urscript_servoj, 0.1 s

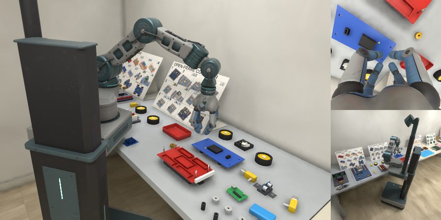R joints -17 112 42 80 0 59 -135, 180 -414 92, 0 0 -100, 77 64 0, 29, tips 0 -24 157, 24 0 157, 0 24 157, -24 0 157. Torso joints 589. Base. Camera -766 -474 558, 90 22 -39, 26 -97 5
servoj([-0.3003, 1.9570, 0.7281, 1.3922, -0.0056, 1.0221, -2.3477])
rq_move(209)
set_thumb([0.000, -0.024, 0.157])
set_index([0.024, 0.000, 0.157])
set_middle([0.000, 0.024, 0.157])
set_ring([-0.024, 0.000, 0.157])
set_torso([0.589])
set_base([0.000, 0.000, 0.0000])

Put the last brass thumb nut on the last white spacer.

servoj([-0.2998, 1.9582, 0.7279, 1.3922, -0.0070, 1.0221, -2.3484])
set_ring([-0.025, 0.000, 0.157])
set_base([-0.033, -0.001, 0.0805])
